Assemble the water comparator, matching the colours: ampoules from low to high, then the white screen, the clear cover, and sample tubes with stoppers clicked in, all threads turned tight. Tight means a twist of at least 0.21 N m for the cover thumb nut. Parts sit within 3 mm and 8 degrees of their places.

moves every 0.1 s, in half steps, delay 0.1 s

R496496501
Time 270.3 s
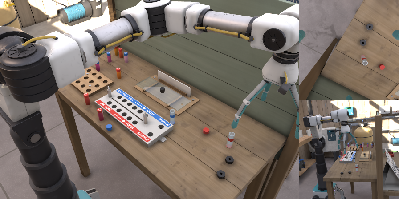C540 R577640391500600500431500573175t500404700i583548700m417548700e498579440

hold
hold
hold
R497498500
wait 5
Rt500506500i495497500m505497500
R496494501t500512500i490494500m510494500
Rt500511500i490494500m510494500
Rt500511500i491495500m509495500
Rt500511500i490495500m510495500
Rt500511500i491495500m509495500
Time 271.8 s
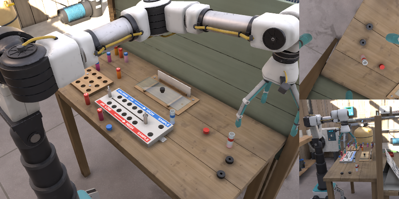C540 R577640391500600500431500573150t500419700i571541700m429541700e498579440

Rt500511500i491495500m509495500
Rt500511500i491494500m509494500
Rt500511500i491494500m509494500
Rt500511500i490494500m510494500
R494494499t500511500i490495500m510495500
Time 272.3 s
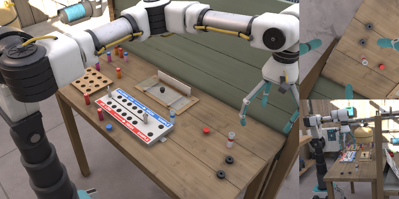C540 R577640391500600500431500573113t500438700i555531700m445531700e498579440

Rt500511500i490495500m510495500
Rt500512500i490494500m510494500
R494496499t500512500i490494500m510494500
Rt500512500i490494500m510494500
Rt500512500i489494500m511494500
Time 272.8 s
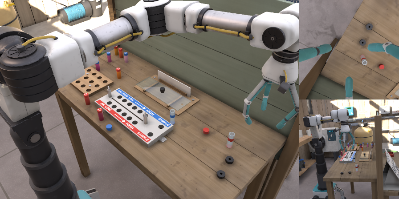C540 R577640391500600500431500572071t500460700i537521700m463521700e498579440

Rt500513500i489494500m511494500
Rt500506500i489494500m511494500
R496496498t500505500i495497500m505497500
R496496495497500500500t500503499i498499499m502499499
R499496488493500501500t500510498i491495497m509495497
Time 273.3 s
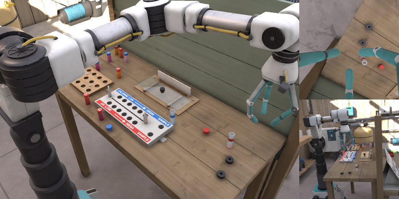C540 R576640391500600500431500572040t500473700i523513700m477513700e498579440

R498494481487498503500t500501500i498499500m502499500e511520489
R498492474482498504500e513524487
R498490468478498504500t500496501e511530489
R499490463475498504500e509538488
R500486457468498505500e512540486
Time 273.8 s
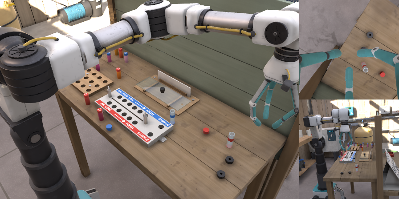C540 R577639386498600491430505572034t500476700i520512699m480512699e499582440

R499482453464498505500e511548484
R499480450459498506500e509554483
R498474448456498509500e511558479
R498468448449496509500e508564478
R499464450445496510500e509566475
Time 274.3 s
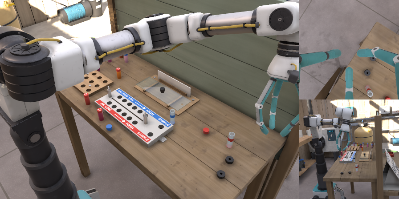C540 R577635373493592462428522566035t500476700i521512700m479512700e500595437

R498458456440496511500e506572472
R499452463435496510500e507574469
R499448470429496513500e501580466
R499444483423496512500e499582463
R498442497420494511500e494588459
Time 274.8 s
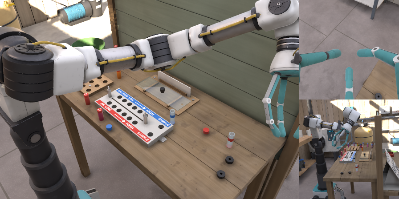C540 R577625362488568428424541551035t500476700i521512700m479512700e500608434

R496442505416494512500e490590455
R495446496407496517500e490596442
R492446486398498522500e490600429
R494448489390500525500e486602414
R497450510386498526500e483602407
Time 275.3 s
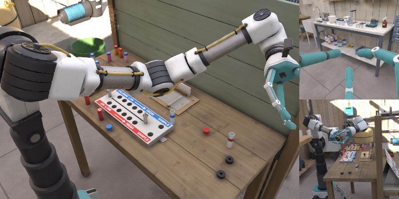C540 R577608359487501401416554512035t500476700i521512700m479512700e496632421

R502460542383496528500e477598399
R505478575380494528500e470594394
R507504606375492529500
R504532632371488527500
R499522642368494522500
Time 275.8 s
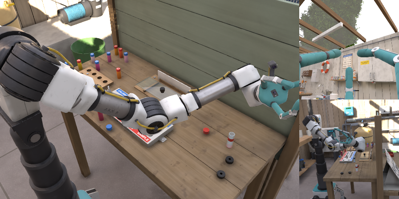C540 R579597371496430429409531474035t500476700i521512700m479512700e490649404

R493500647363504513500e484542363
R488494654360512503500e496522358
R482526666357518495500e499508356
R475572669356522488500e499496356
R460572653363530465500e513474358
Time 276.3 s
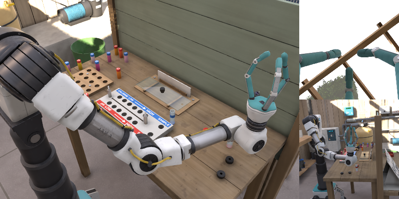C540 R579601414506405530406485471035t500476700i521512700m479512700e485660369

R435532632378536428500e535446366
R391468618402528381500e563414385
R348438608427510344500e580392404
R315446591446488324500e585376421
R304482564460468318500e581368429
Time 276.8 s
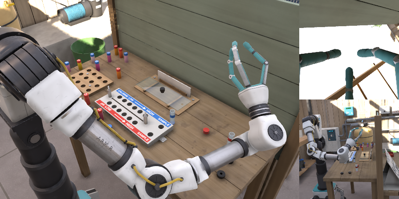C540 R557607445473462588409540489035t500476700i521512700m479512700e495644346

R313522527466450323500e571364435
R338556523474442356500e560388466
R368574549477446402500e549430515
R387580583478454439500e544466560
R398578600478460456500e543480581
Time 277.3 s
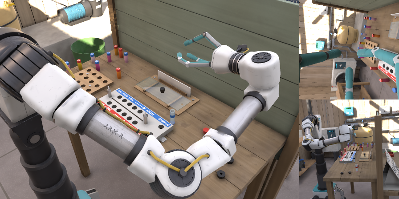C540 R523619453440528575490590458035t500476700i521512700m479512700e505626339

R401574595478462459500e540478583
R407572583478464459500e537472580
R414568569480466458500e533468578
R426566558481466456500e531462575
R437564546483466455500e528458569
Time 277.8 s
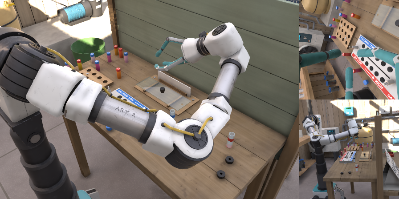C540 R501640471436561547535577447035t500476700i521512700m479512700e515620360

R447560536483468455500e526454566
R457556529484470457500e522452561
R469552522484472457500e520450555
R479548516485474458500e517452550
R489544511485476458500e514450547
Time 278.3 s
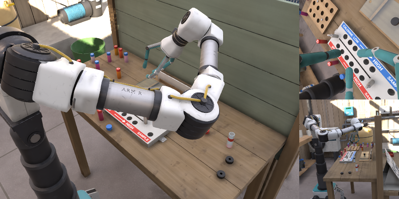C540 R493653477449582527565557450035t500476700i521512700m479512700e519612371

R496538505486476460500e512450541
R504534502488478461500e511448537
R510528500490480465500e509452534
R514524499491482466500e507454528
R518518496491482469500e505456526
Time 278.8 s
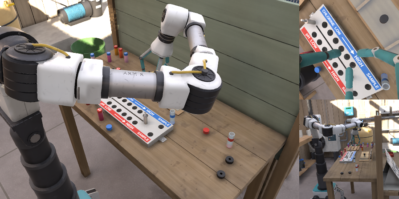C540 R494663477472595511586530459035t500476700i521512700m479512700e522601381

R519516495491484472500e503464523
R519512495492486473500e502468522
R519508495493490478500e502468516
R516504495495492481500e501474512
R514504495495492484500e502476509
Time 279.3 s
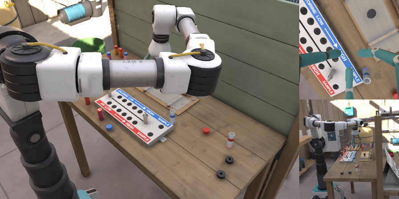C540 R501667476492600503595508469035t500476700i521512700m479512700e523591387

R510502497496494488500
R508500497498496491500
R504498499499498496500
hold
R497498500
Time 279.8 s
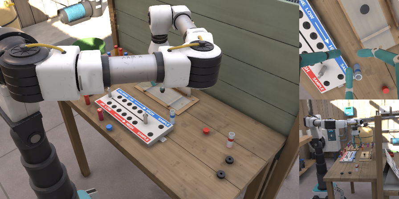C540 R504668475500600500596501472035t500476700i521512700m479512700e523589388

hold
hold
B500501502
B502507510
B505517524
R495498506499500498500 B508528539
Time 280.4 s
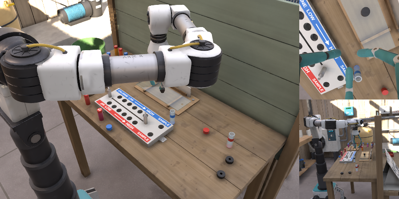C540 R502668478499600501597501474035t500476700i521512700m479512700e522589391

B510538553
B512545563
B513549570
B513551574
B513550574
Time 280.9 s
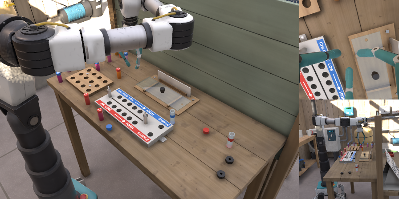C540 R471668521500600500600500496035t500476700i521512700m479512700e512589437

B512547570
B511542562
B509535551
B507526538
B504515524
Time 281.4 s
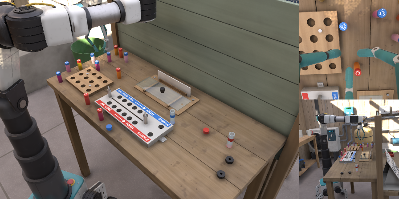C540 R429668558500600500598500519035t500476700i521512700m479512700e486589489

hold
hold
hold
hold
hold
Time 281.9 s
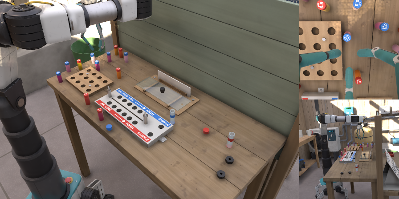C540 R428668559500600500598500521035t500476700i521512700m479512700e485589491

hold
hold
hold
hold
hold
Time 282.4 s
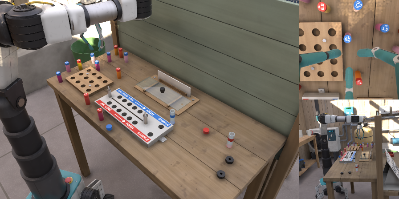C540 R426668560500600500598500521035t500476700i521512700m479512700e484589492

R490502513
R479510529
R463520557
R452528578
R443534593
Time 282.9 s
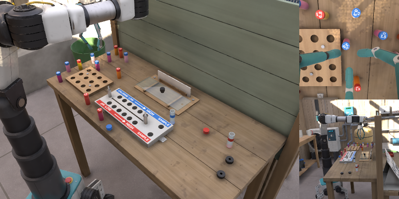C540 R422671568500600500598500521035t500476700i521512700m479512700e478591499

R441538594
R449548578
R461556558
R477552533
R488540514
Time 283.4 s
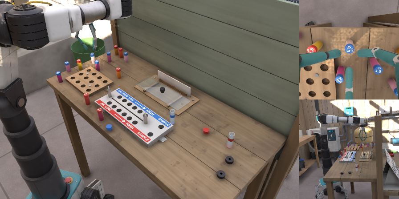C540 R413682583500600499598500521035t500476700i521512700m479512700e464597511

R495520504
hold
hold
hold
R499508496
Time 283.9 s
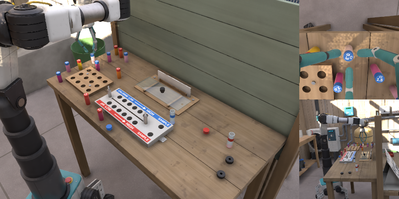C540 R413685584500600500598500521035t500476700i521512700m479512700e463598512

R499518493
R499532493
R499538496
R498534497
R496526498
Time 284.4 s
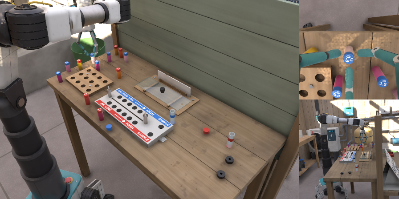C540 R413690583500600500598500521035t500476700i521512700m479512700e463600511

R497514500
hold
hold
Rt500503500i498498500m502498500
Rt500505500i493496500m507496500
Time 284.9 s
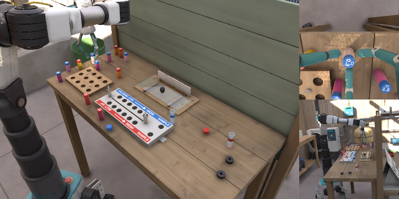C540 R413693583500600500598500521035t500476700i521512700m479512700e462602511

Rt500505500i496497500m504497500
Rt500505500i496497500m504497500
Rt500505500i496498500m504498500
Rt500503499i495498499m505498499
Rt500507497i490494496m510494496
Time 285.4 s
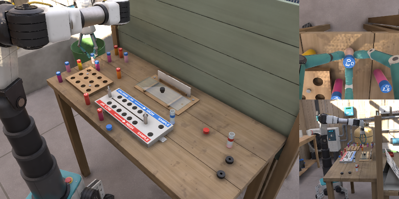C540 R413693583500600500598500521019t500484700i514508700m486508700e462602511

Rt500512495i484490493m516491493
R497494500t500513496i483490493m517490493
R496476498t500512496
R498452497
R503418488
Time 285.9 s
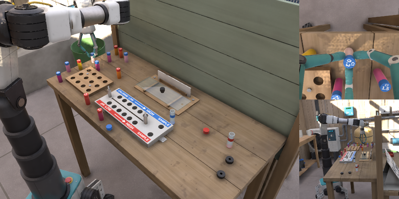C540 R413691583500600500598500521016t500486698i513507699m487507699e463602511

R511396471
R524400443
R540420415
R552450394
R557474382
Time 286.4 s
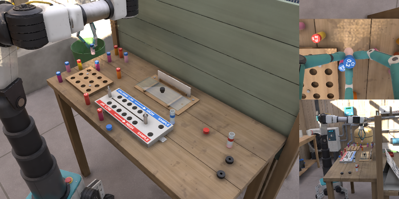C540 R419673571500600501598500521016t500486698i513507699m487507699e476592502

R557490377
R558496376
R558498376
R558498376
R557498377e559488380
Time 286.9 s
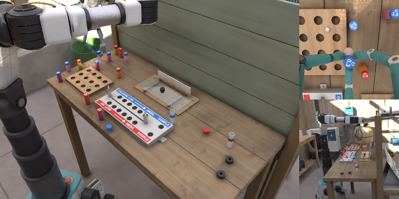C540 R432672545500600501598500521016t500486698i513507699m487507699e492591479

R557498377
R557498377
R558498376
R558498376
R559498378
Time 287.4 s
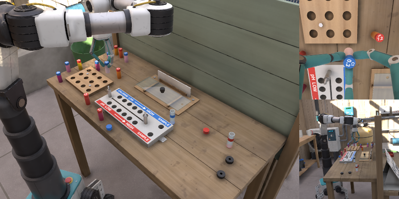C540 R444672521500600501598500521016t500486698i513507699m487507699e500589457

R558506379
R554518384
R542544404
R530564431t500511497i483490493
R515566463497500500500
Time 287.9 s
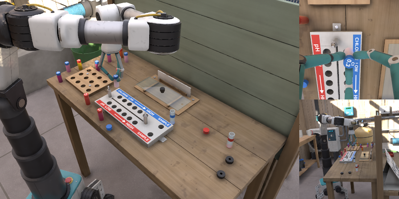C540 R456676497500600501598500521016t500486698i513507699m487507699e502587426

R506552485
R499528496
hold
hold
R497498500
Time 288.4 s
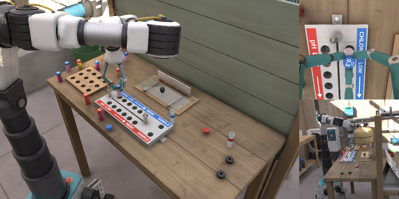C540 R457685494500600500598500521016t500485699i513507699m487507699e502588422

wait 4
R497498500
hold
hold
R494504502502500496500
R492512503
R493520501502500496500
R494526499
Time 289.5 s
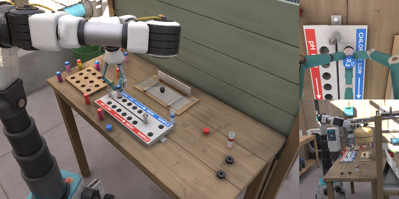C540 R457686495501600500598499521016t500485699i513507699m487507699e502589424

R496528498
R497526500
R497516500
hold
hold
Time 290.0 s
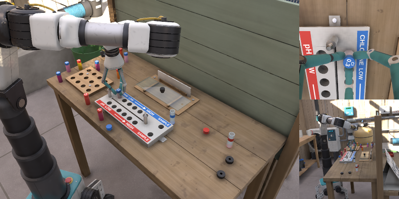C540 R457692495502600500598498521016t500485699i513507699m487507699e502590425

hold
Rt500505499i491495497m509496497
R497496500t500499500i500500501m500500501
Ri501500500m499500500
R497492500t500499500i501501500m499501500
R497476500t500498500i501501499m499501499
R497456502t500497500i502501500m498501500
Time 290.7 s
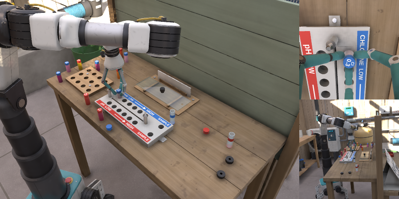C540 R457692495502600501598498521020t500483699i515508700m485508699e502590425

R498428517t500494500i506503500m494503500
R498414537t500495500m495503500
R500426571503500498500t500496500e504484548
R500454601m499501500e504492583
R501480621504500495500i501501500e503500602
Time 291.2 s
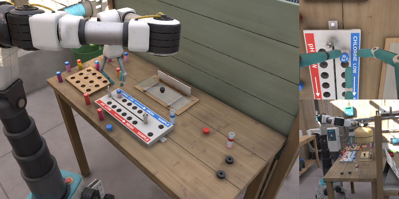C540 R457679500502600501598498520034t500477699i520511699m480511699e502588427

R500492627504500495500
R500496627
R500498627505500496500
R501498628505500496500
R501498628506500495500
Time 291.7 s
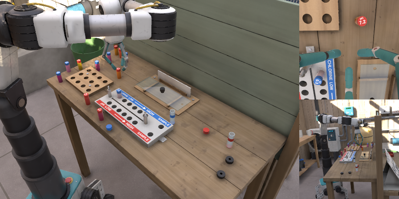C540 R458676530505600503598495520035t500476699i521512699m479512699e500590456

R503496627506500495500
R502496626506498495500e467502594
R503496627506498495500e463502592
R501498628506500495500e457500594
R501498628506500495500
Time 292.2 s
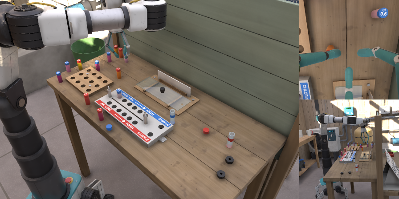C540 R459676555507600506597492521035t500476699i521512699m479512699e495590473

R500502624506500495500
R501520606
R500540581
R498546550503500498500
R498538524
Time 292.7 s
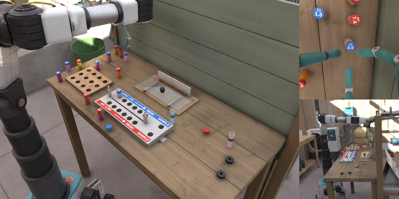C540 R460681581510599508597489520035t500476699i521512699m479512699e483594493

R498522507
hold
hold
hold
R498498497
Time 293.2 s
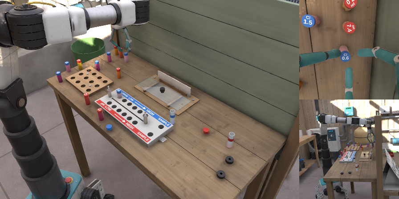C540 R460685584510599509597488520035t500476699i521512699m479512699e482595494

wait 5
R497506492498500501500
R496514488
R496528488
R497536492498500501500
R498536497
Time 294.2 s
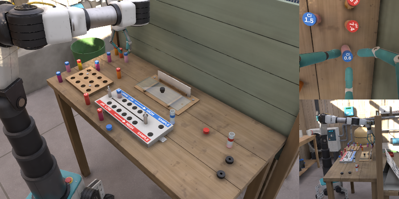C540 R460688582510599509597489521035t500476699i521512699m479512699e482597494

R497526500
R496514498
hold
hold
Rt500502500i498499500m502499500
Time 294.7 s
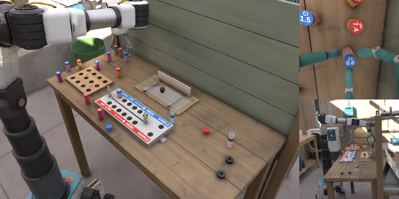C540 R460693582509599508597489521035t500476699i521512699m479512699e481599494

Rt500507500i493496500m507496500
Rt500500501i498499500m501500500
Rt500504499i493496498m507496498
Rt500502500i498499500m502499500
Rt500504501i497498501m503498501
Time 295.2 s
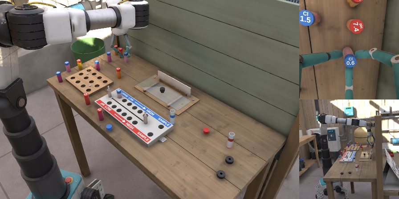C540 R460693582509599508597489521022t500481699i515509698m486508698e481599494

Rt500503501i498499501m502499501
Rt500501500i499499500m501500500
Rt500505498i493496497m507496497
R499498498t500510496i486492494m513492494
R499494498t500513495i483490493m516490493
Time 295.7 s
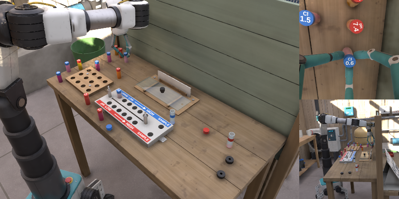C540 R460693582509599508597489521018t500484699i513508699m487507699e481599494

R499476498i484491494
R497450500
R497412500
R496384498
R498364497
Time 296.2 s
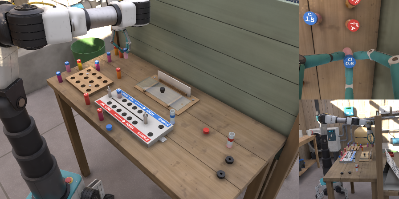C540 R460681582509599508597489521016t500485698i512508699m488507699e483594493

R497364490
R498386461
R499418424498500501500
R502454389497500502500
R505476369
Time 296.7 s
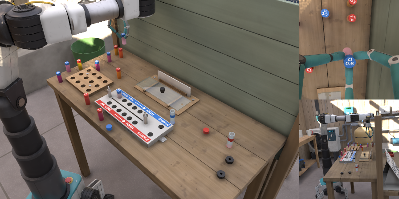C540 R460660572509599508597490521016t500485698i512508699m488507699e490585484

R503492361495500504500
R502496359e548498386
R502498359495500504500e543494383
R502498359
R502498359495500504500
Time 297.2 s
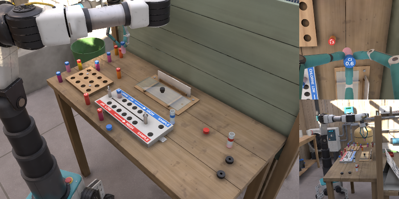C540 R462659545507600507597492521016t500485698i512508699m488507699e498584465

R501498362
R500498360495500504500
R500498360495500504500
R502498359
R503498361495500504500
